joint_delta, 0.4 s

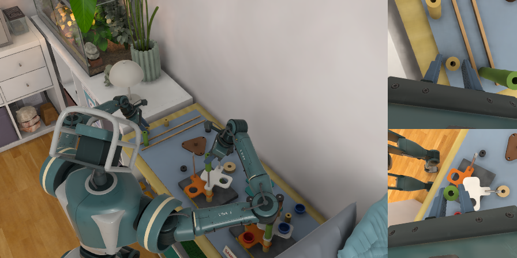R joints 96 53 -77 102 -58 89 -53, 422 -160 289, -14 48 -87, 96 27 0, 23. L joints 75 41 -88 46 -66 59 -59, 639 330 41, 29 -40 -87, -81 -59 1, 39. Torso joints 322. Base. Camera -539 -740 1480, 61 41 -68, 53 -85 -3

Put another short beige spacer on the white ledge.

R498501499502498498499495 L495497501495501496495500 B500500500
